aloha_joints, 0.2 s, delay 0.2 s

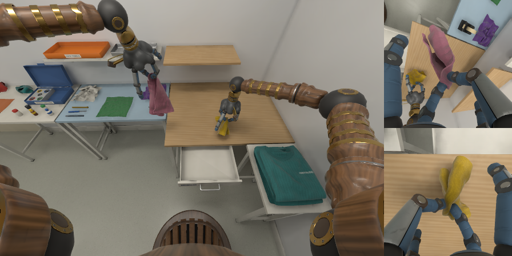R joints 39 84 -108 82 86 -72 -2, 760 -240 918, 0 1 -100, 69 73 0, 1, tips 0 -14 175, 115 0 177, 10 7 171, -116 0 177. L joints 53 109 -88 109 -85 68 128, 744 203 1263, 36 -12 -93, 35 94 1, 0, tips 0 11 176, 116 0 177, 1 -9 175, -115 0 177. Torso joints 421. Base. Head 0 52. Camera 114 0 1658, 61 0 -79, 0 -100 0
[0.926, 1.905, -1.539, 1.896, -1.492, 1.184, 2.234, 0.00, 0.000, 0.011, 0.176, 0.116, 0.000, 0.177, 0.001, -0.009, 0.175, -0.115, 0.000, 0.177, 0.683, 1.458, -1.876, 1.438, 1.497, -1.248, -0.031, 0.01, 0.000, -0.014, 0.175, 0.115, 0.000, 0.177, 0.010, 0.007, 0.171, -0.116, 0.000, 0.177, 0.421, 0.000, 0.000, 0.000, -0.001, 0.909]

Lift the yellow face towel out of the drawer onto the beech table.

[0.926, 1.904, -1.540, 1.896, -1.493, 1.183, 2.235, 0.00, 0.000, -0.010, 0.161, 0.116, 0.000, 0.177, 0.000, 0.021, 0.152, -0.115, 0.000, 0.177, 0.727, 1.426, -1.910, 1.420, 1.473, -1.210, -0.079, 0.00, 0.000, 0.005, 0.162, 0.115, 0.000, 0.177, 0.000, -0.016, 0.154, -0.116, 0.000, 0.176, 0.422, 0.000, 0.000, 0.000, 0.000, 0.909]
